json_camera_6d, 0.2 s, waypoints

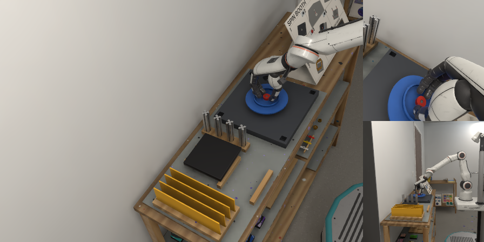R 323 -98 1475, 16 66 73, -72 -43 54, 25, tips 22 45 176, 34 93 178, 9 91 177, -14 59 84, -31 58 76. Base. Camera 1159, -15 -66 -74
{"arm": {"position": [0.323, -0.098, 1.475], "rotation": [-0.671, 0.618, -0.411, -0.725, -0.426, 0.542], "gripper": 0.025, "thumb": [0.022, 0.045, 0.176], "index": [0.034, 0.093, 0.178], "middle": [0.009, 0.091, 0.177], "ring": [-0.014, 0.059, 0.084], "little": [-0.031, 0.058, 0.076]}, "base": [0.000, 0.000, 0.000]}

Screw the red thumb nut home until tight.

{"arm": {"position": [0.324, -0.099, 1.476], "rotation": [-0.557, 0.669, -0.492, -0.816, -0.330, 0.474], "gripper": 0.027, "thumb": [0.021, 0.042, 0.176], "index": [0.034, 0.094, 0.178], "middle": [0.009, 0.092, 0.177], "ring": [-0.014, 0.058, 0.088], "little": [-0.030, 0.057, 0.080]}, "base": [0.000, 0.000, 0.000]}
